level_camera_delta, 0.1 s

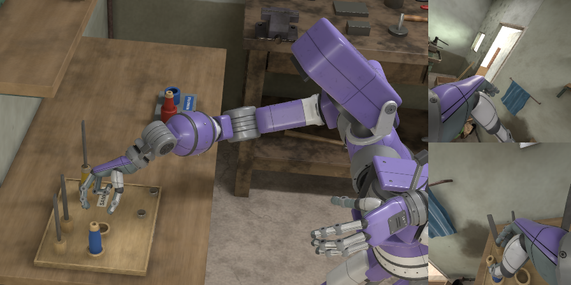R -210 1142 1187, -18 71 -68, -97 0 26, 47, tips 15 16 124, 24 78 125, 6 77 126, -10 40 66. L 261 835 863, -85 38 37, 43 7 90, 96, tips 15 12 123, 21 -106 124, 4 -106 125, -13 -107 122. Base. Camera 1291, 4 61 79, 100 -6 0

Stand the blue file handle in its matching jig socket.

R500505498500499501499t500500500i500500500m500500500r500500499 L500500500 B500500500
